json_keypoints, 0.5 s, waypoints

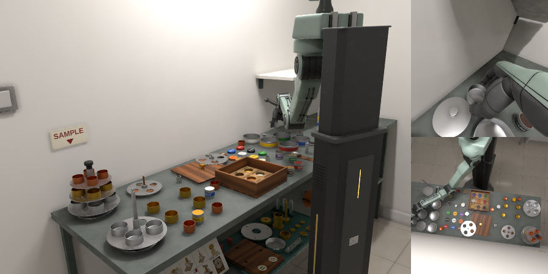R 795 -372 92, 37 13 -92, 55 -83 11, 32, tips 20 22 149, 20 93 150, 8 53 76, -14 51 68. Camera -949 967 657, 86 -42 -28, -44 -89 -4
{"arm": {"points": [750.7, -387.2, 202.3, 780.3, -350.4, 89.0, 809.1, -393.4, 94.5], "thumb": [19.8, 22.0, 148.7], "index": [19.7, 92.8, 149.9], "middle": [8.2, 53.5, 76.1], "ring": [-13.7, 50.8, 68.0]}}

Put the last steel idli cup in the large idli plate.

{"arm": {"points": [714.7, -264.9, 232.3, 740.6, -226.7, 120.0, 766.1, -252.8, 123.0], "thumb": [20.3, 31.4, 147.4], "index": [20.7, 83.0, 148.9], "middle": [8.3, 53.3, 76.2], "ring": [-13.6, 50.5, 68.0]}}
